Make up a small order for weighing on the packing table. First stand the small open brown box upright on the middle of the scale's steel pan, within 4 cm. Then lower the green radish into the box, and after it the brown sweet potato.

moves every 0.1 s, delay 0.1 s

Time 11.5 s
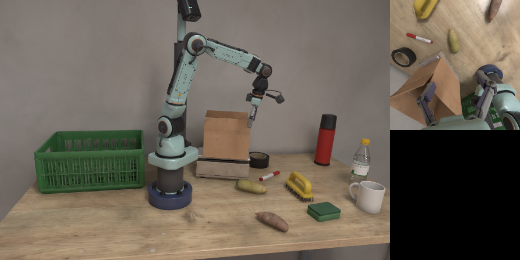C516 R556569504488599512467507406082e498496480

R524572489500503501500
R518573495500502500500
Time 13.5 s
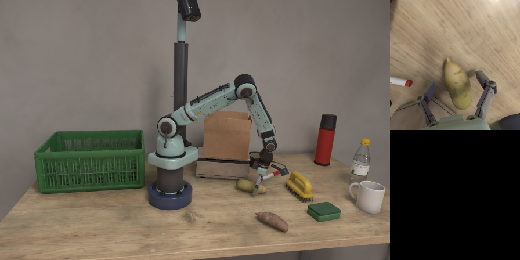C516 R566633503489598516462511408082e540528472

R500499500500500500460
R500499500500500500460
R500500500500500500460
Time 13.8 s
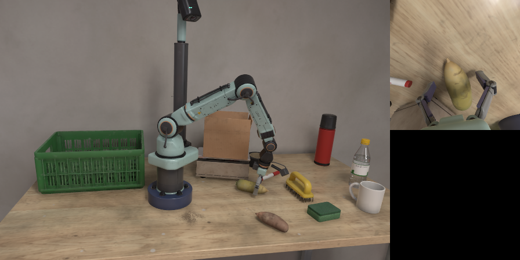C516 R566633503489598516462511408082e540529472

hold
R500500500500500500460
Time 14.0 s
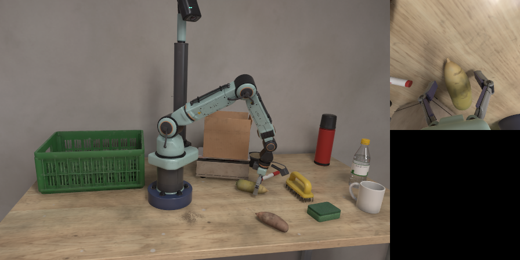C516 R566633503489598516462511408071e540529472

R500500501500500500475
R500499501
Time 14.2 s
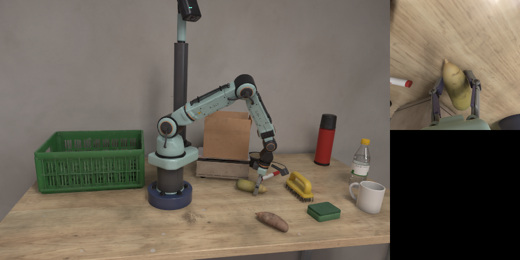C516 R566633503489598516462511408048e540528472

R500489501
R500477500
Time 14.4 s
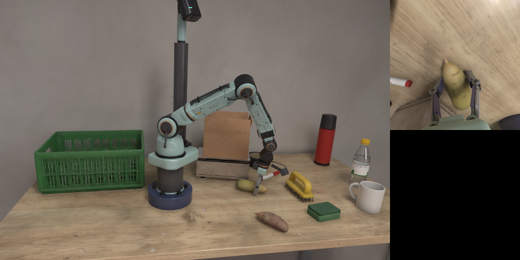C516 R566633503489598516462511408048e540528472

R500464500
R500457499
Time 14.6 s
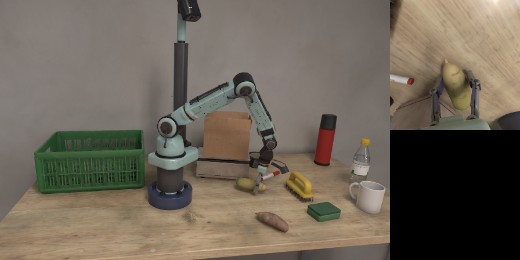C516 R566629504490598516462511408048e538526472

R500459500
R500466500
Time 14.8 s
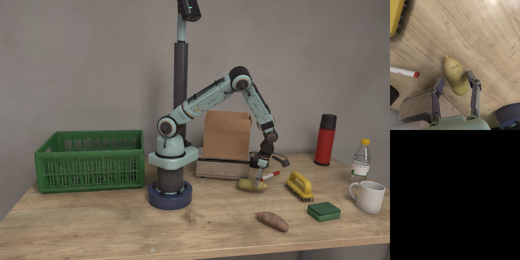C516 R566622503490598516462511408049e534521472

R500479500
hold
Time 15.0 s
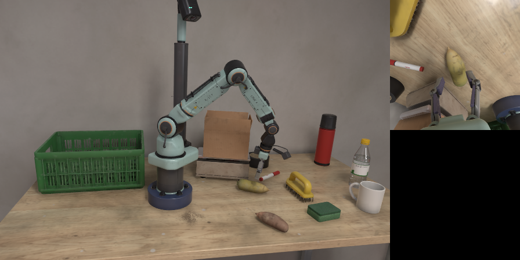C516 R566614503490598516462511408036e530516472

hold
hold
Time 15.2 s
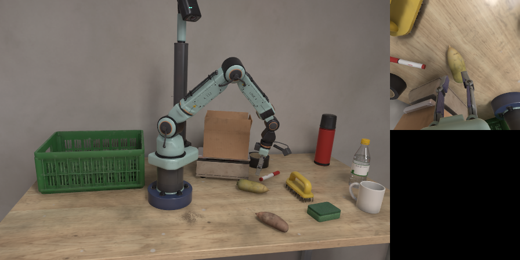C516 R566613503490598516462511408029e529515472

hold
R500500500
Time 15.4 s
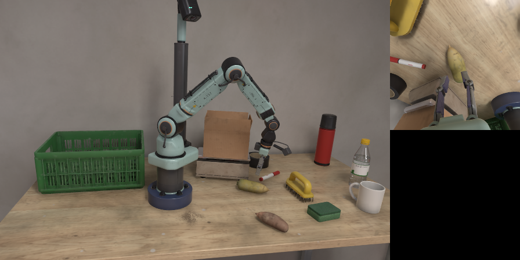C516 R566613503490598516462511408029e530515472

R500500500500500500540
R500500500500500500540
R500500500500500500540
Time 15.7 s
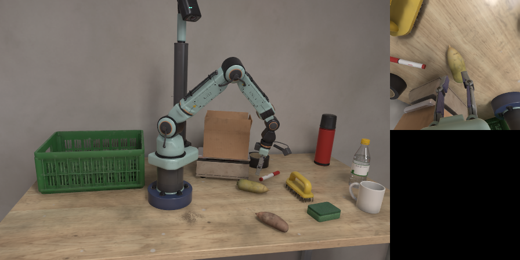C516 R566613503489598516462511408029e530515472

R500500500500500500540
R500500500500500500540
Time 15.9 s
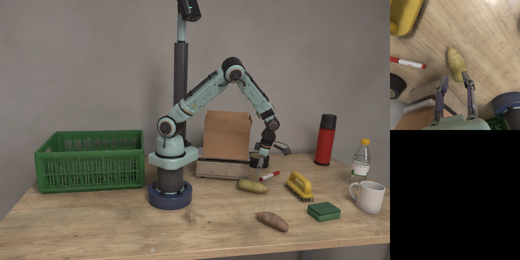C516 R566613503489598516462511408037e530515472

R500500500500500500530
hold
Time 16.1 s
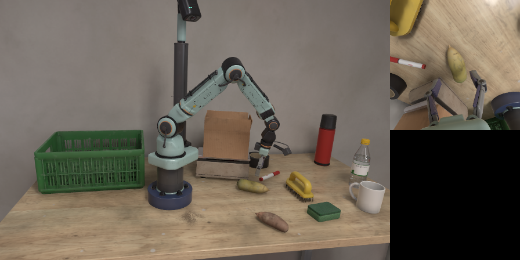C516 R566613503489598516462511408072e530515472

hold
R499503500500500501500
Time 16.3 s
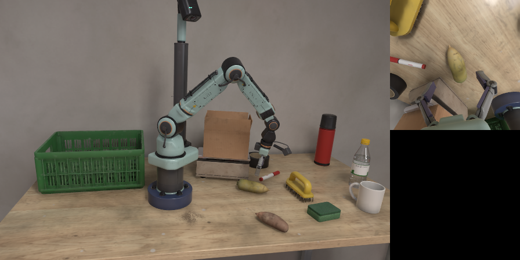C516 R566613503489598516462511408083e530515472

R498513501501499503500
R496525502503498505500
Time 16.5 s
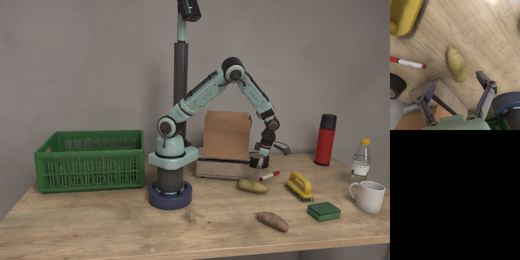C516 R566613503489598516462511408083e530516472

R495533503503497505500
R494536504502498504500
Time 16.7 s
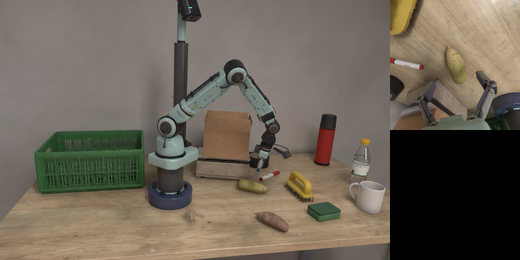C516 R566617504486598517463511408083e532518472

R494533505501499502500
R495528506
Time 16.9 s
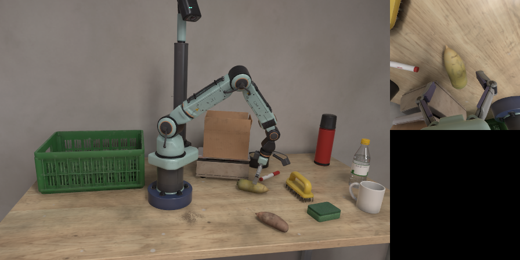C516 R565623504483597519464511407083e536523472

R496522505
R497516503
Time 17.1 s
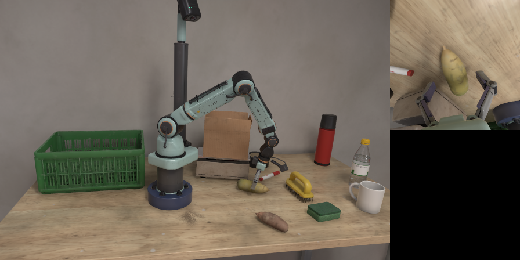C516 R564628505482597519464512407083e539527472

R498509502
hold
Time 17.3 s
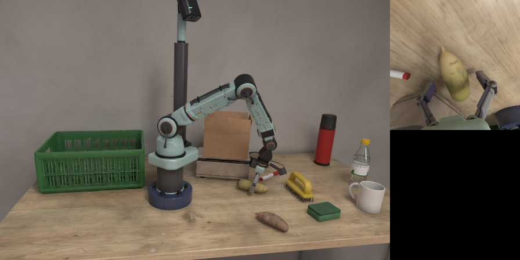C516 R563632506482597519464512407083e540529472

hold
R500500500500500500460
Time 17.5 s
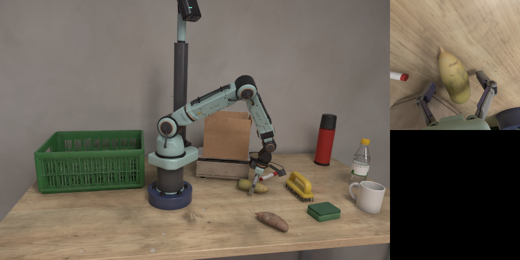C516 R563633506482597519464512407083e540529472

R500500500500500500460
R500500500500500500460
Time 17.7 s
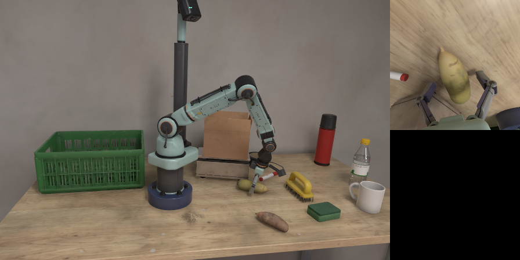C516 R563633506482597519464512407083e540529472

hold
R500500500500500500460
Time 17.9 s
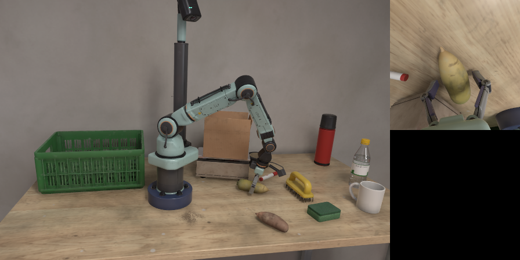C516 R563633506482597519464512407063e540529472

R500500500500500500474
hold
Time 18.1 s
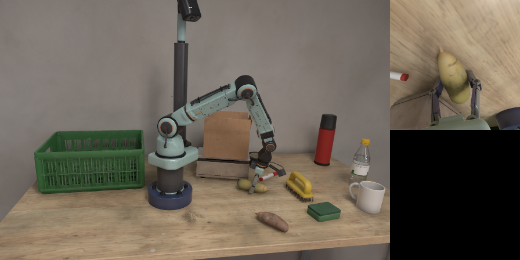C516 R563633506482597519464512407049e540529472

hold
R500497500
R500488500
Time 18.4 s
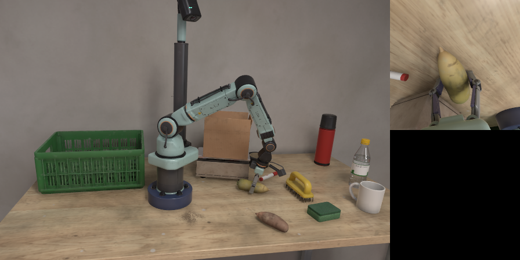C516 R563633506482597519464512407049e540529472

R500476500
R501463500
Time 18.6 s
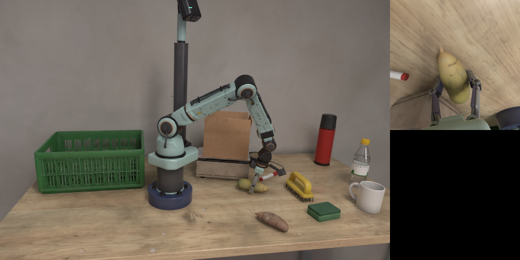C516 R563632506482597519464512407049e540528472

R501457500
R500458500
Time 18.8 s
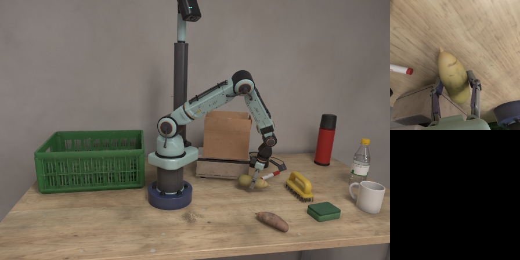C516 R563624506483597519464512407049e535522472

R500466500
R500480500
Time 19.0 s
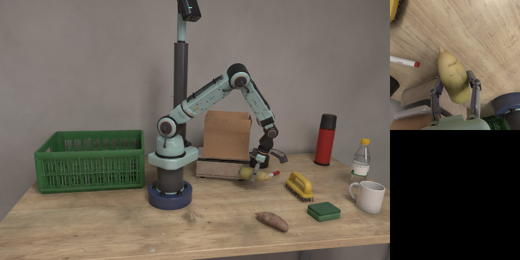C516 R563618506483597519464512407049e533519472

hold
hold
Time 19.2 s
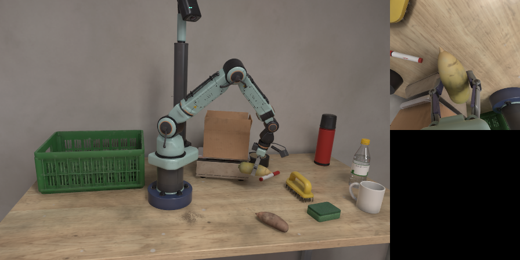C516 R563613506483597519464512407049e530516473

hold
R499486500
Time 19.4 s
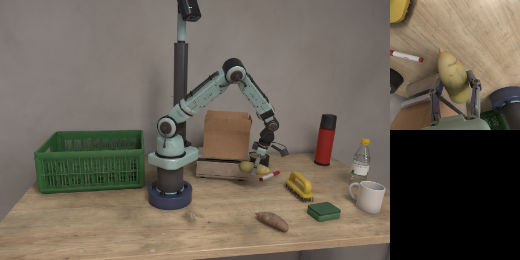C516 R563613506482597519464512407049e530516473

R498470500
R496452500
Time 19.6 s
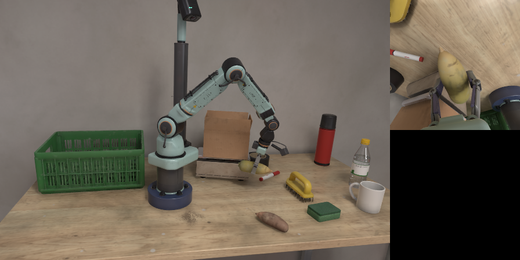C516 R563610506483597519464512407049e530516473

R495442500
R495434499
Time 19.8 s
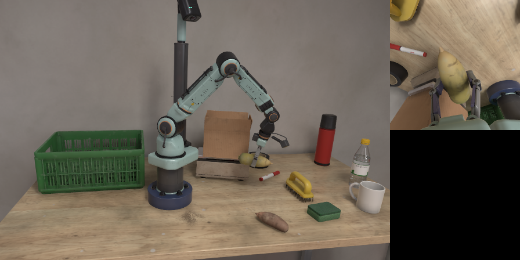C516 R562601506483597519464512407049e525511473

R495430499
R495428500
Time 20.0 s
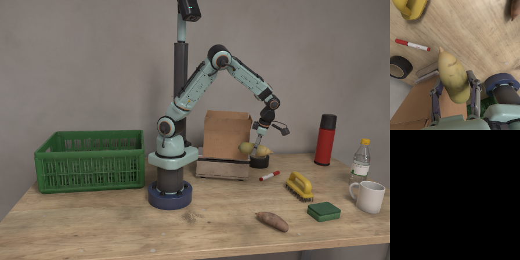C516 R561589506483597519464512407049e518506474

R494428501
R493430508501499500500
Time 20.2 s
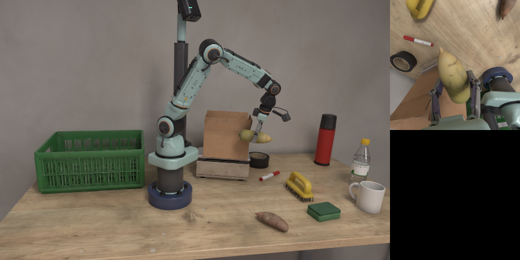C516 R560576506483597519464512407049e511502475

R490435517502498499500
R485450535503496498500
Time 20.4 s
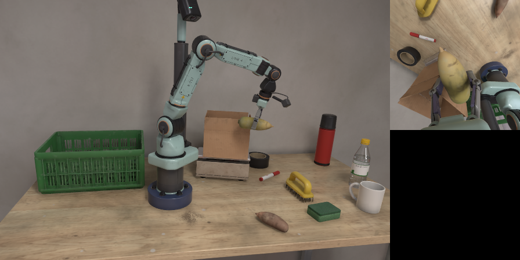C516 R559564507483597519464512407049e506499477

R480467551505495498500
R475487562506493498500
